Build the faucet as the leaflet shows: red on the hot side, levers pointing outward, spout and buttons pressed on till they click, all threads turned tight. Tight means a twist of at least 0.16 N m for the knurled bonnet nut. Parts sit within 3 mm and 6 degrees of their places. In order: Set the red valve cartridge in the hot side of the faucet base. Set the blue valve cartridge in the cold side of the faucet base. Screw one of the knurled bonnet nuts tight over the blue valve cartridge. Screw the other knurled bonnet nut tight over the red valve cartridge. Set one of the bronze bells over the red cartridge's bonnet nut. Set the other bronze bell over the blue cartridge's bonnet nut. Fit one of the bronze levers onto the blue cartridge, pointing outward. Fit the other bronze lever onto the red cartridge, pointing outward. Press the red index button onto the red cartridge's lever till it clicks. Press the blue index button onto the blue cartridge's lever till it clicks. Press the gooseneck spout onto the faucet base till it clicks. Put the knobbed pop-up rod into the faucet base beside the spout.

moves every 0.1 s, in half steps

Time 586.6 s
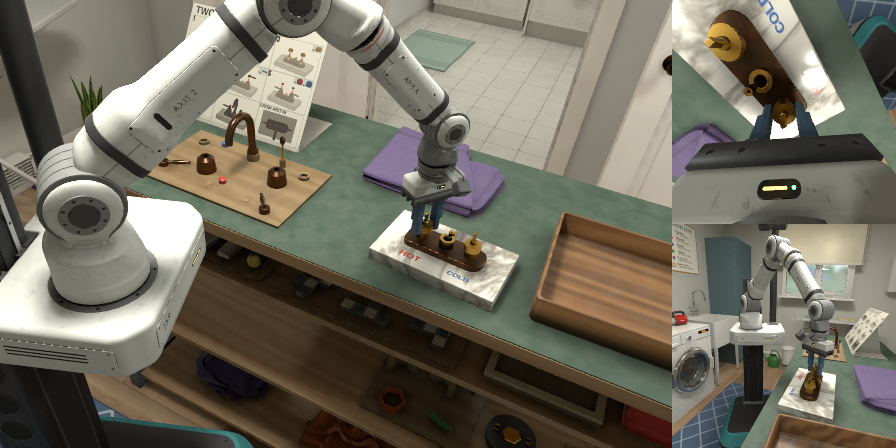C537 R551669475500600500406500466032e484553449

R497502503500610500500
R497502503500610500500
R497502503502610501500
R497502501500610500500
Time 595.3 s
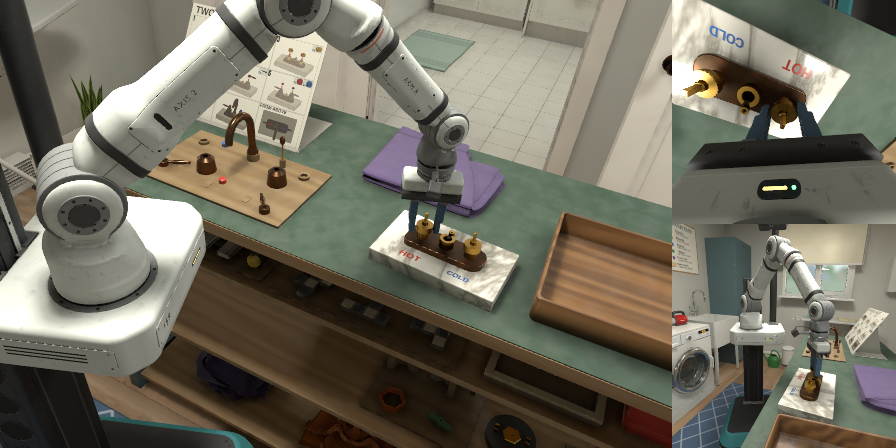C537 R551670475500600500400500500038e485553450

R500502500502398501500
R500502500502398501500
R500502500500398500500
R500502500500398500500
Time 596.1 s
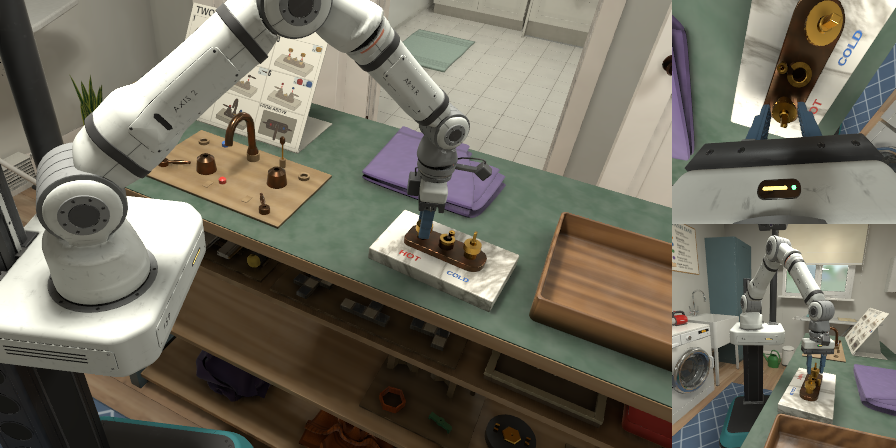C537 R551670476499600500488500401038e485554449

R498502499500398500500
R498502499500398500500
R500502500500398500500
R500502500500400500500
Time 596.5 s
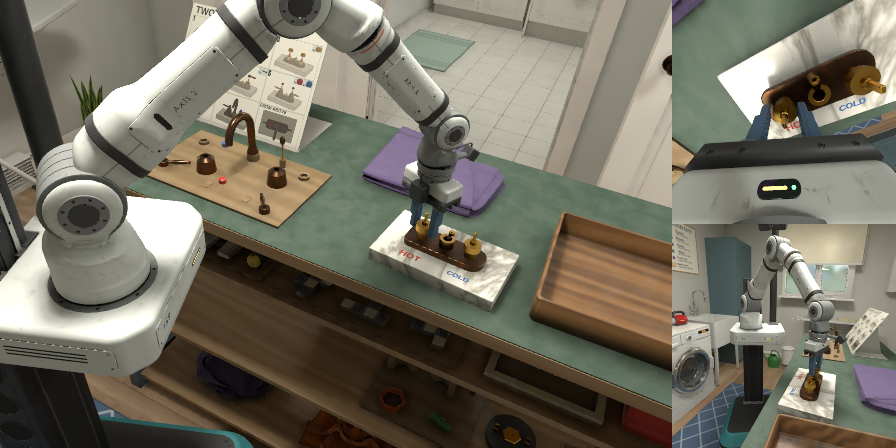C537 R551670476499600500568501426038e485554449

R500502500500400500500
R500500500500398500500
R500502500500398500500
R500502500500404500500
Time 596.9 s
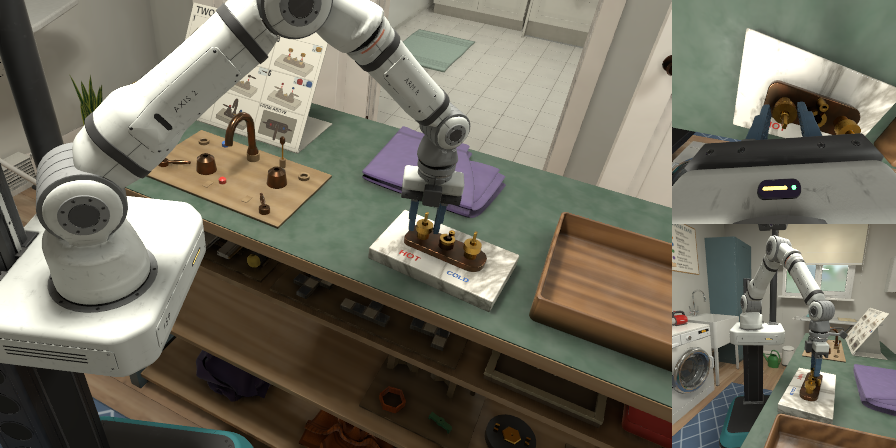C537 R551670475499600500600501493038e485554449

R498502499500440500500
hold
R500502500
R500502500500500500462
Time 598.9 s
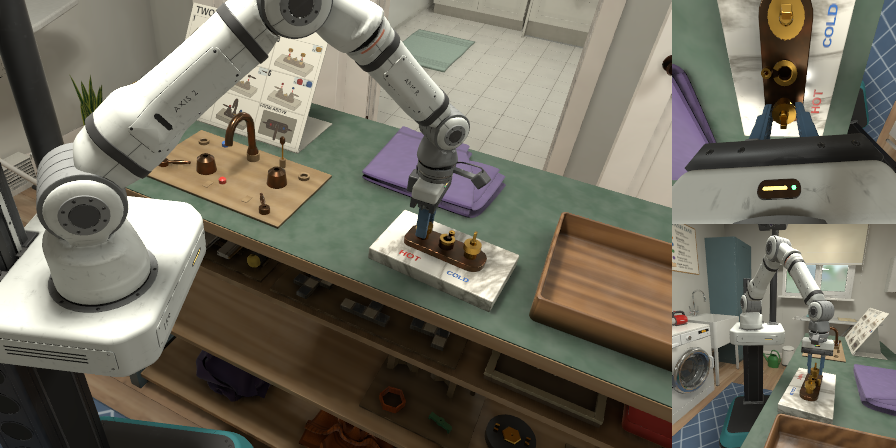C537 R551670475500600500446500416032e485554449

R496502501500562500500
R497502501500522500500
hold
hold
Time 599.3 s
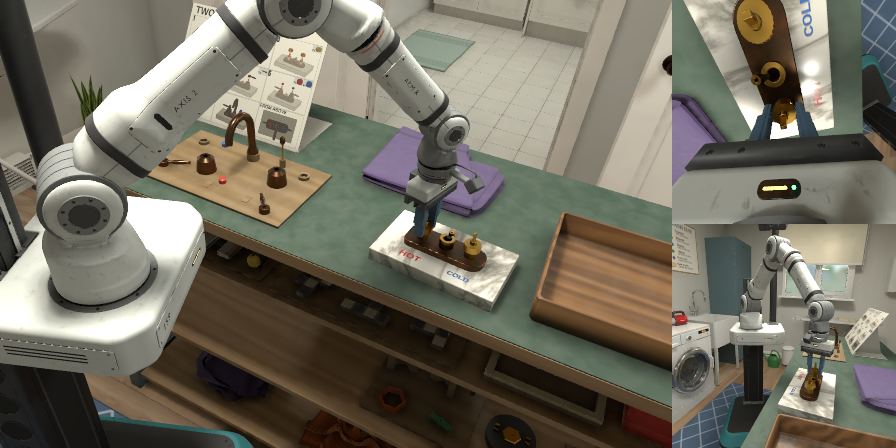C537 R551670475500600500432500427032e485554449

R497502501500546500500
R497502501500590500500
R498502499500608500500
R499502497502604501500
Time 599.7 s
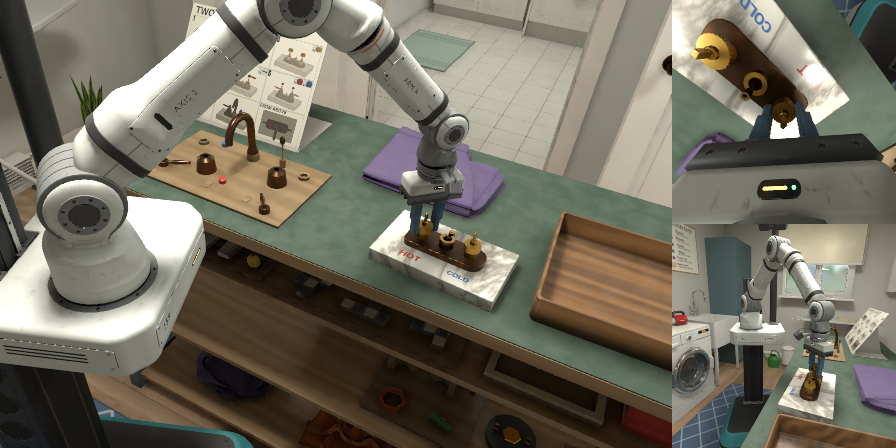C537 R551670476500600500404500471033e485554450

R499502497502566501500
R498502499500526500500
hold
hold
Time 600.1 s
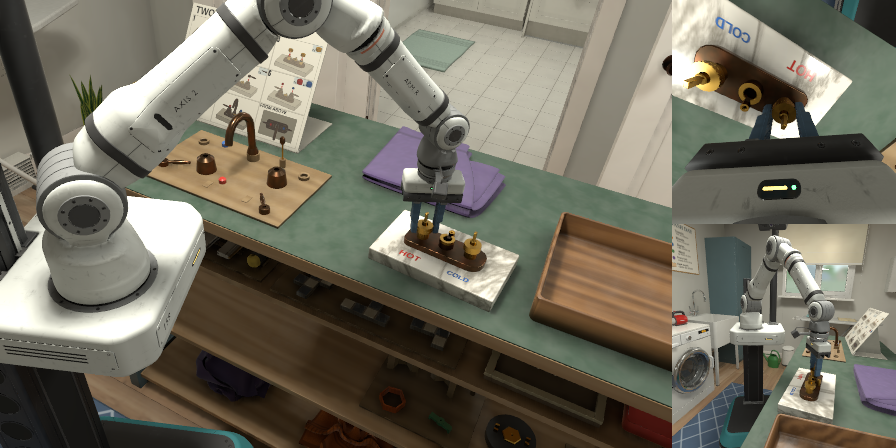C537 R551670475500600500400500500032e485554449

R498502499500516500500
R498502499500530500500
R498502499500524500500
hold
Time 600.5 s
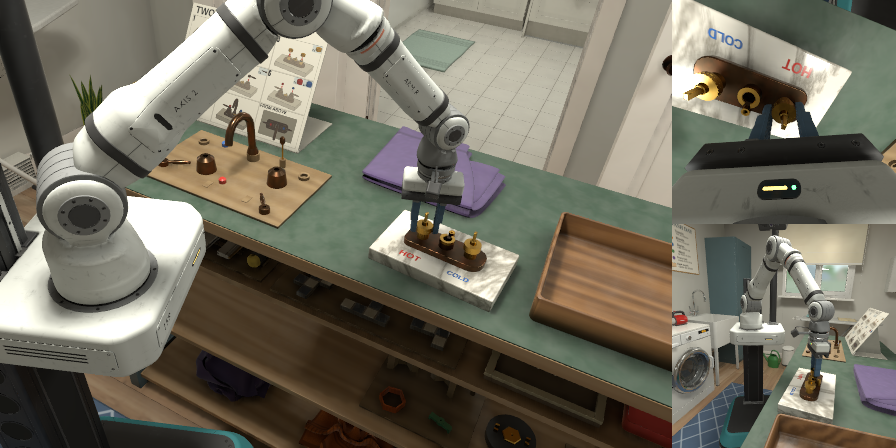C537 R551670475500600500401500513033e485554449

hold
R498502499499502502510
R498502499499502502509
hold
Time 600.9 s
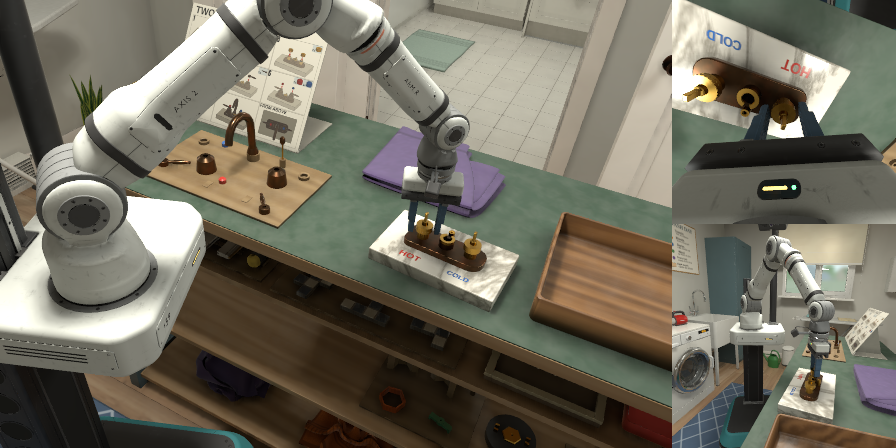C537 R551670475499600500401499514041e485554450

R500500500500500500500
hold
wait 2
R498482499500496500500
R496458501500492500500
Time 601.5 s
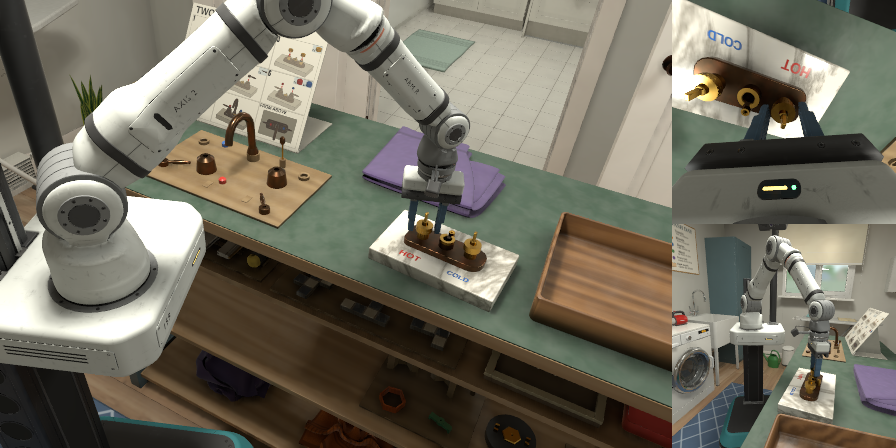C537 R551668475499600500401499513041e484553449

R487432508500484500500
R474420515500474500500
R453424527500466500500
R431438539500464500500
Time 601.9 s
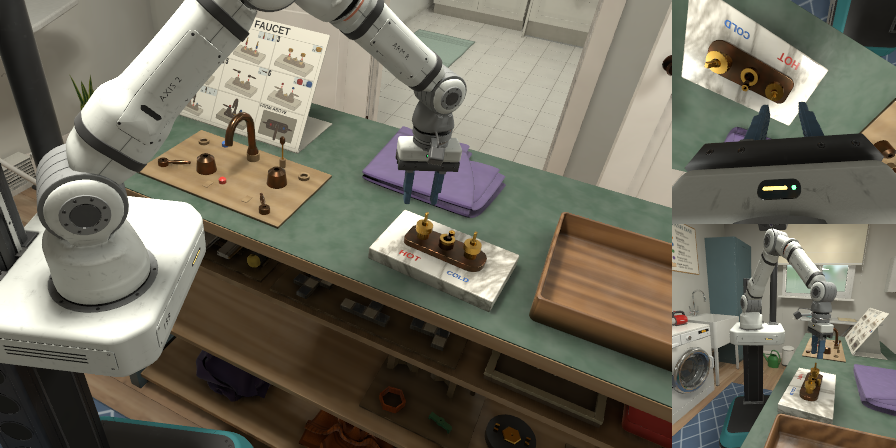C537 R545652479500600500400500495041e475543448

R418458547500466500500
R410476551500466500515
R407488552500464500500
R407492554499464502500
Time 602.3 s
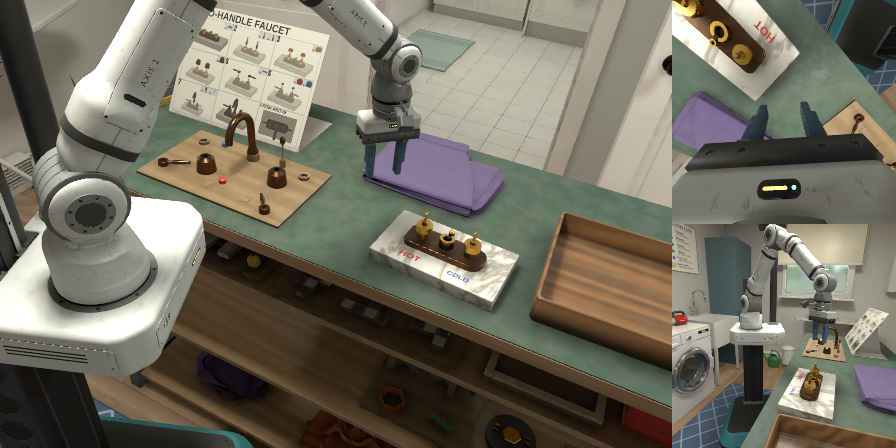C537 R526646489501600500405501469051e461535450

R407492554499466502500
R407492554502466501500
R407492552502464501500
R407492552499464502500
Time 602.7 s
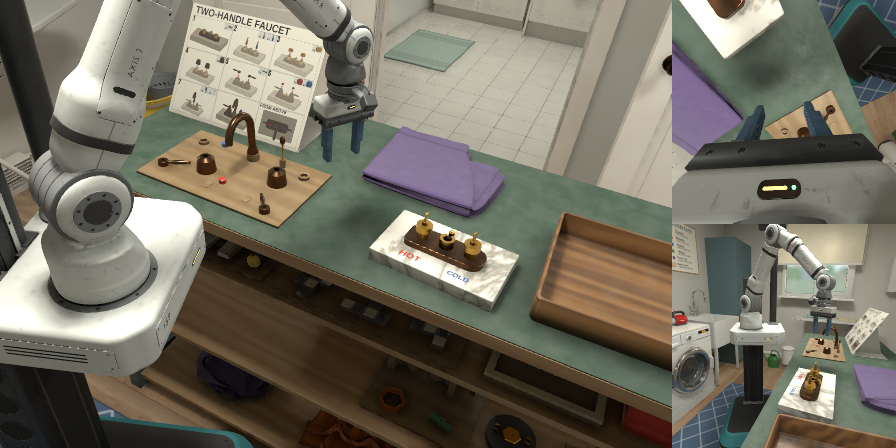C537 R506643501501600500417501445056e450530453

R407494554499466502500
R407494554502466501500
R406492551502466501500
R407492552499466502500
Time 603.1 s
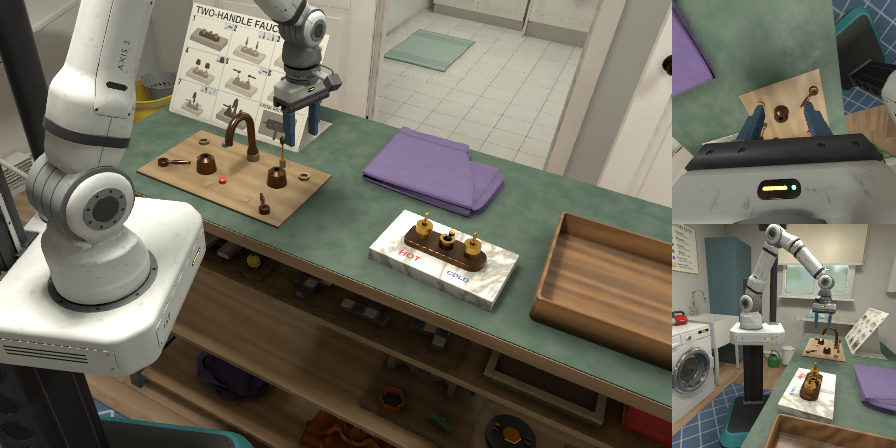C537 R485641512501600500434501425056e440527455

R407494554499464502500
R407492554502464501500
R405492553502466501500
R407494554499466502500
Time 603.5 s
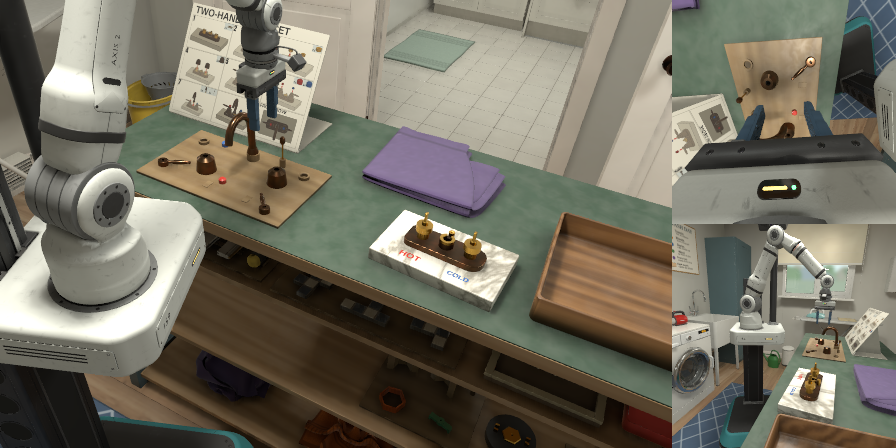C537 R465639524501600500456501410056e431526458

R409500555499466502500
R409508553501464503500
R410524551501464503500
R415542548502466501500
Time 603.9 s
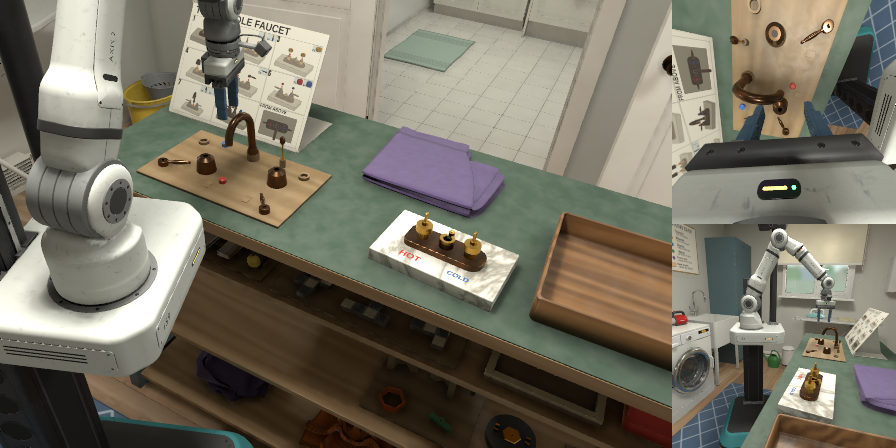C537 R447640534500600500479500402056e425528464

R428564542500466500500
R443582532499466502500
R464592522501466503500
R479592514502470501500
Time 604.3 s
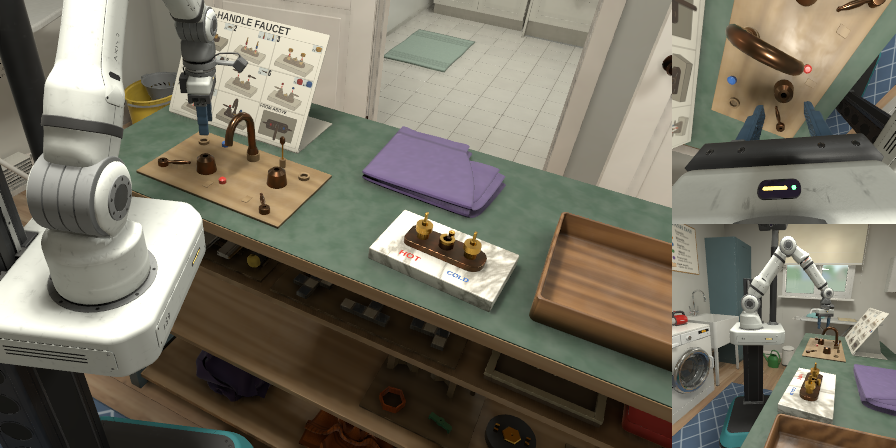C537 R433654542500600500505500400056e422535477

R490574505502476501500
R496550501500484500500
R498526499500492500500
R500510500
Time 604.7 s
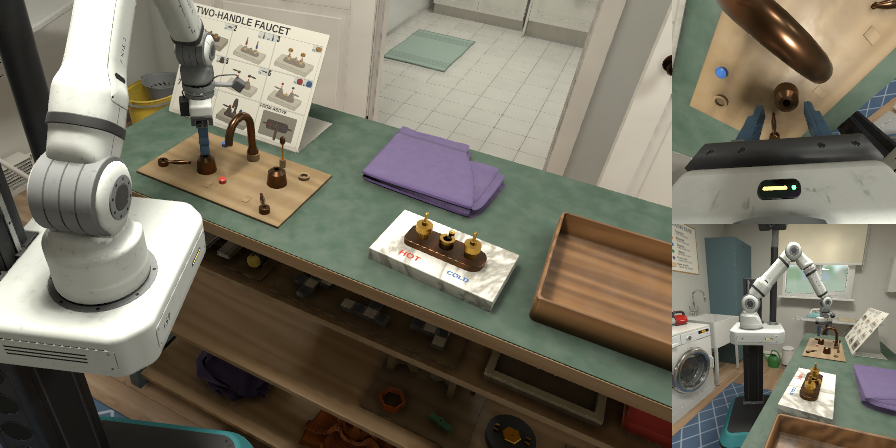C537 R431668543500600500521500402056e422540484

R500504500
hold
hold
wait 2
R501514496
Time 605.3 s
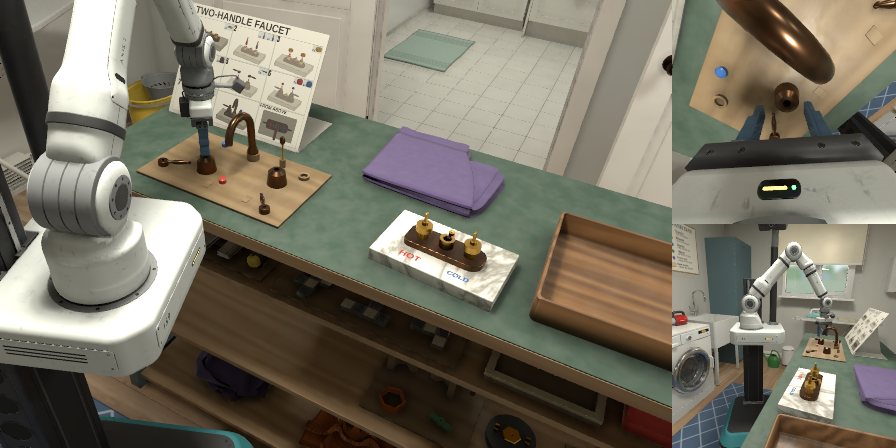C537 R431668543500600500521500402056e422540484

R501528492
R500532494501500498500
R501530496
R501530498
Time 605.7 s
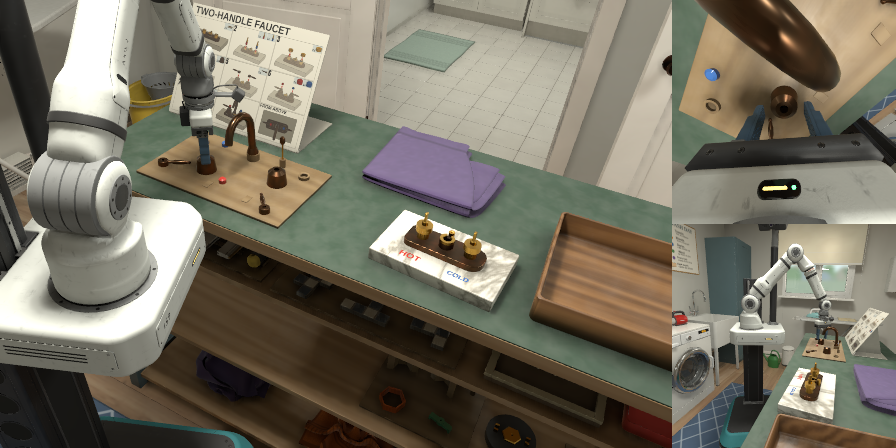C537 R431673542500600500521500402056e423543487

R500526500
R500516500
hold
hold
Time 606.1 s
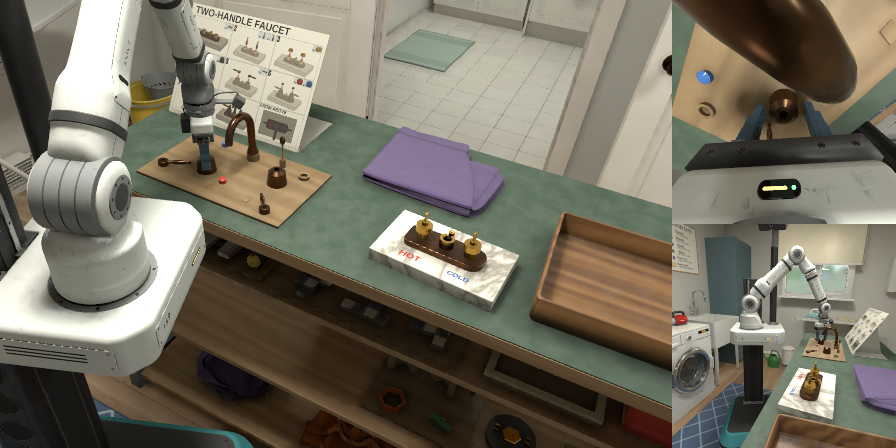C537 R431677542500600500521500402056e423545489

R500502500500500500460
R500502500500500500460
R500502500500500500460
R500502500500500500460
R500502500500500500460
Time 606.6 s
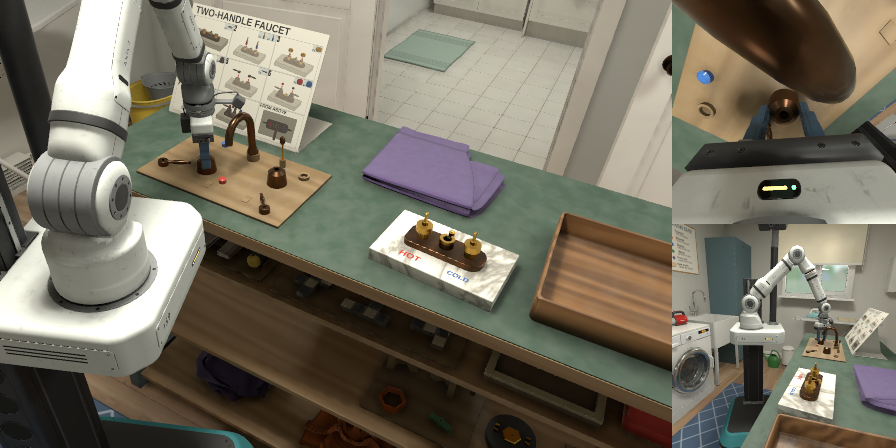C537 R431677542500600500521500402043e423545489

R500502500500500500490
R500502500500500500490
R500502500500500500490
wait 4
R500480500
R503454499
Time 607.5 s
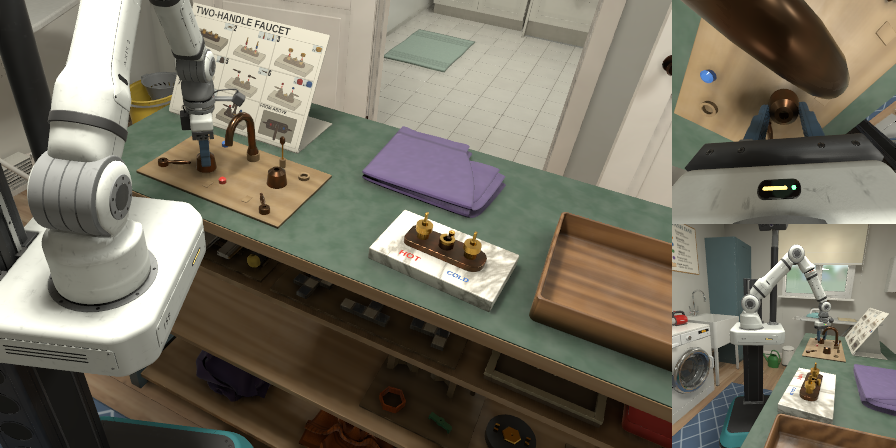C537 R431674542500600500521500402042e423544488

R503426497
R503408497
R508398496
R513396494
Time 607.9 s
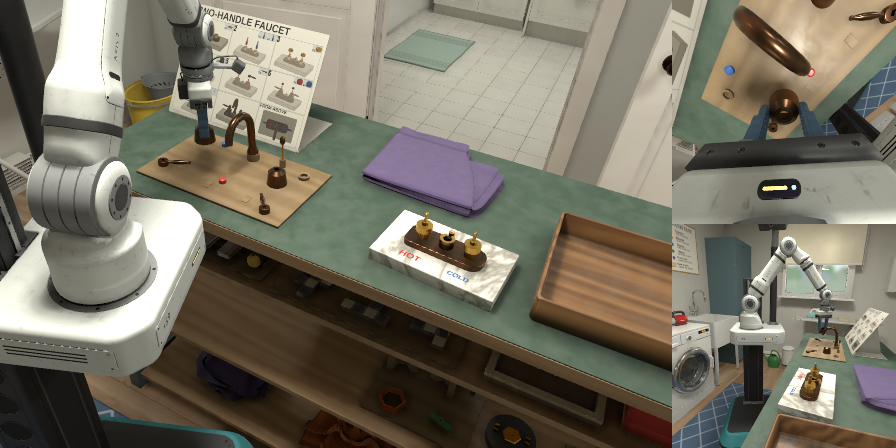C537 R432654541500600501521501402042e422534476

R518396491
R523398488
R531400483
R538404479
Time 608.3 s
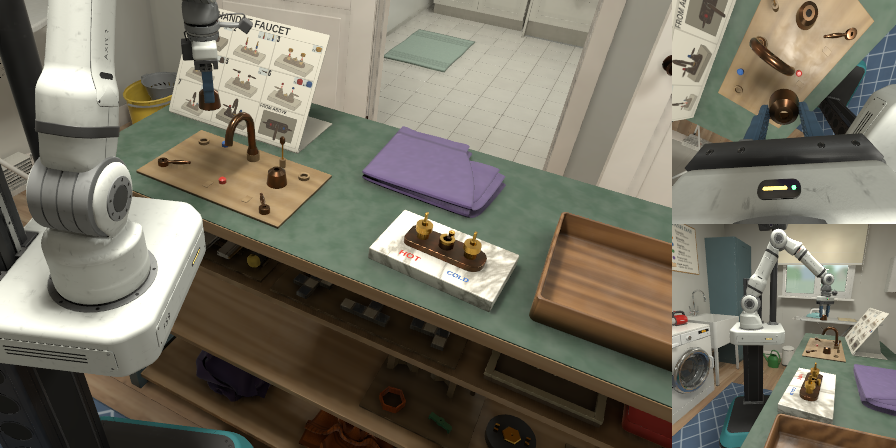C537 R438631538500600501521501402042e421526462

R549412472
R559422467
R572436460
R579450456
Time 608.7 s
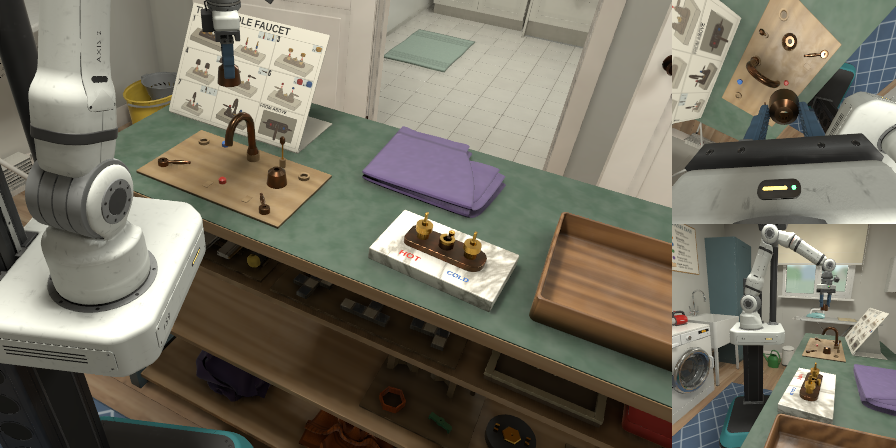C537 R452615530500600501521501402042e423522450

R587468452
R593486448
R595502447
R595516447
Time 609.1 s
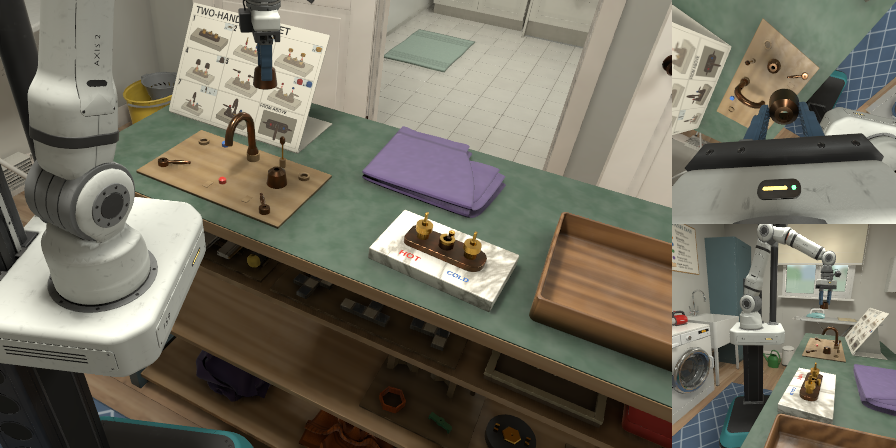C537 R471612519500600501521501402042e426521445

R593526448
R592530450498500499500
R592534450
R592536450
